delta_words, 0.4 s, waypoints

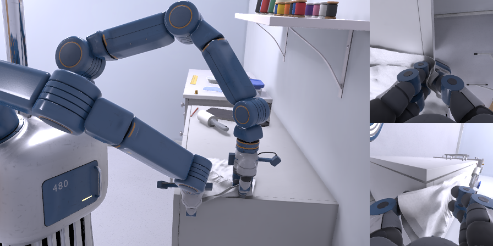R 43 479 915, 4 62 78, 3 -78 62, 60, tips 0 -40 116, 15 42 118, -15 42 118. L 178 457 907, 0 100 5, -5 5 -100, 0, tips 0 6 117, 16 -9 120, -17 -8 120. Camera 1336, 1 29 96, 100 -5 0

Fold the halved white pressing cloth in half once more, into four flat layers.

R left 1 up 2 near 4 tipaway 2 close 14t500508500i500492500m500492500 L right 0t500492495i499506497m502505498
